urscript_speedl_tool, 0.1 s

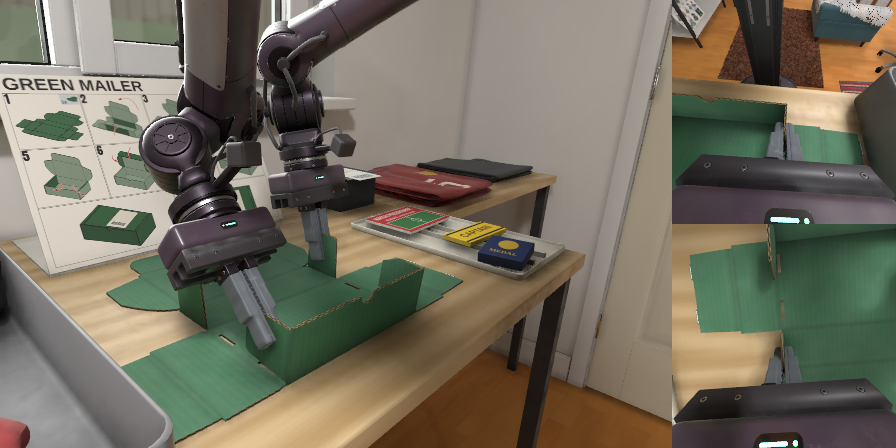R -14 241 637, 19 97 -17, -69 1 -72, 2. L -56 230 387, 52 70 -49, -69 0 -73, 2. Base. Camera 276, 1 30 95, 100 -4 0

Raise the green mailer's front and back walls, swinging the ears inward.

speedl(in_tool([0.001, -0.005, 0.000, 0.00, 0.00, 0.00]), a=5) # right
rq_move(255) # right
speedl(in_tool([0.025, 0.005, 0.024, -0.03, -0.27, -0.03]), a=5) # left
rq_move(157) # left
set_base([0.000, 0.000, 0.00])
